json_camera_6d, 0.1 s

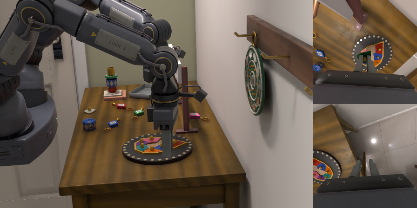R 29 113 1230, 5 95 31, -16 31 -94, 25. L 11 -2 1517, 4 95 31, 52 25 -82, 11. Base. Camera 603, -5 -95 -31
{"right": {"position": [0.029, 0.113, 1.230], "rotation": [0.986, 0.002, -0.168, -0.160, 0.315, -0.936], "gripper": 0.025}, "left": {"position": [0.011, -0.002, 1.517], "rotation": [0.855, -0.198, 0.479, 0.517, 0.248, -0.819], "gripper": 0.011}, "base": [0.000, 0.000, 0.000]}

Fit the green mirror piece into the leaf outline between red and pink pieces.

{"right": {"position": [0.029, 0.113, 1.230], "rotation": [0.986, 0.003, -0.168, -0.160, 0.314, -0.936], "gripper": 0.025}, "left": {"position": [0.020, 0.049, 1.504], "rotation": [0.822, -0.217, 0.527, 0.567, 0.227, -0.792], "gripper": 0.008}, "base": [0.000, 0.000, 0.000]}
